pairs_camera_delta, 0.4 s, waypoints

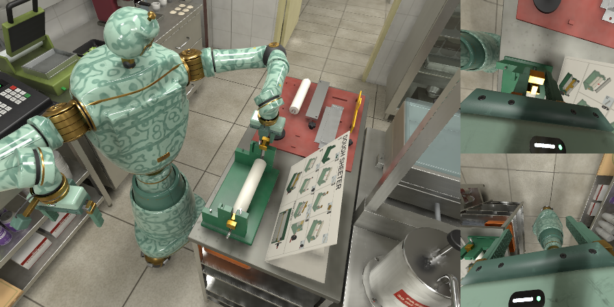R -388 164 701, -2 66 75, -99 -10 7, 110. L 134 -57 1025, 8 48 87, 92 30 -25, 30. Base. Camera 1780, 1 -66 -75

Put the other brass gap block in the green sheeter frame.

R: position x=+0 y=-1 z=+0 | L: position x=+3 y=+6 z=+21 rotation rx=-12.8 ry=-4.3 rz=+3.7 grip=-10 | base forward=+0 left=+0 turn_left=+0.0
